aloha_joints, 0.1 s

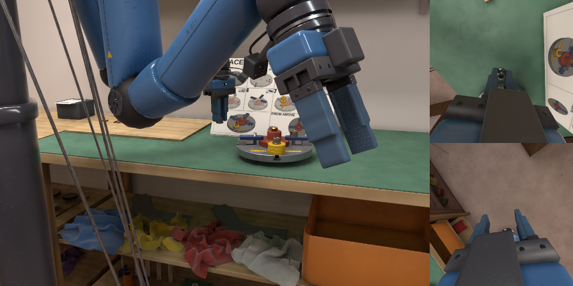R joints 72 -4 136 0 -104 0, 195 -574 226, 14 -44 -89, -95 -31 0, 57. L joints -1 9 100 0 -109 104, 483 208 94, 0 0 -100, 98 22 0, 18. Torso joints 801. Base. Camera -117 -852 337, 46 85 -26, 88 -48 -1
[-0.021, 0.150, 1.743, -0.004, -1.895, 1.814, 0.19, 1.260, -0.069, 2.366, 0.001, -1.822, -0.001, 0.61, 0.801, 0.000, 0.000, 0.000]

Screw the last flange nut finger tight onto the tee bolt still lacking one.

[-0.159, 0.208, 1.686, -0.004, -1.898, 2.257, 0.00, 1.261, -0.068, 2.365, 0.002, -1.822, -0.002, 0.61, 0.801, 0.000, 0.000, 0.000]
